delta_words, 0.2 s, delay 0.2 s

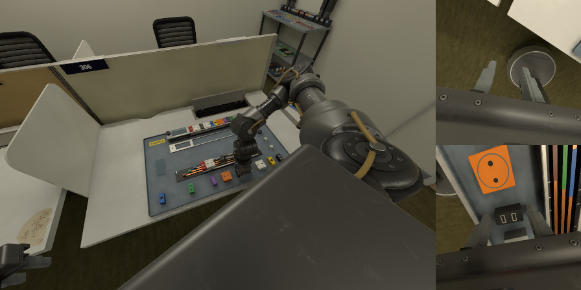R 106 658 332, 0 100 0, -30 0 96, 60. L -465 480 -31, 0 100 0, 81 0 59, 42. Base. Head -36 53. Camera 687, 0 80 60, 100 0 0

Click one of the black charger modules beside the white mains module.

R left 1 down 1 tipaway 0 close 40 L right 0 B500500500
